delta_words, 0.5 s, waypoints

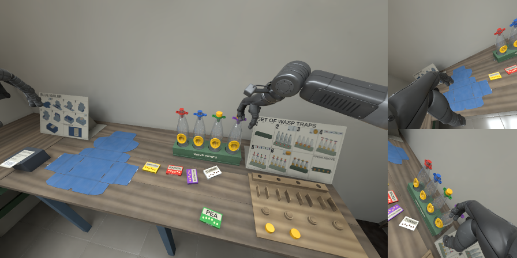R 211 303 458, 1 100 -1, -27 1 96, 45, tips 15 17 124, 24 77 125, 6 77 125, -10 40 66, -22 39 59. L -435 167 297, 1 100 -1, 9 -1 -100, 86, tips 14 4 125, 24 -97 125, 7 -97 125, -10 -40 66, -22 -39 60. Base. Head 0 36. Camera 647, 0 60 80, 100 0 0

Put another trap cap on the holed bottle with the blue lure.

R right 5 up 2 near 5 tipaway 0 open 1t500500500i500501500r500500499l500500500 L right 5 up 4 near 6 tipaway 0 close 1t500500500i500500500m500500500r500500500l500500500 B440480362 E501500
